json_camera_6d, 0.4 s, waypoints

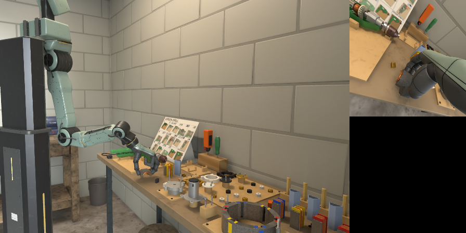R -152 287 1258, 1 100 9, 92 -4 38, 52, tips 19 19 148, 31 90 150, 8 90 149, -13 50 69. Base. Camera 431, 1 -100 -9
{"arm": {"position": [-0.152, 0.287, 1.258], "rotation": [-0.381, -0.081, 0.921, 0.925, -0.042, 0.379], "gripper": 0.052, "thumb": [0.019, 0.019, 0.148], "index": [0.031, 0.090, 0.150], "middle": [0.008, 0.090, 0.149], "ring": [-0.013, 0.050, 0.069]}, "base": [0.000, 0.000, 0.000]}

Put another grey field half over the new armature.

{"arm": {"position": [-0.152, 0.249, 1.345], "rotation": [-0.373, -0.084, 0.924, 0.928, -0.042, 0.371], "gripper": 0.037, "thumb": [0.021, 0.044, 0.144], "index": [0.030, 0.077, 0.148], "middle": [0.007, 0.078, 0.147], "ring": [-0.013, 0.052, 0.068]}, "base": [0.000, 0.000, -0.001]}
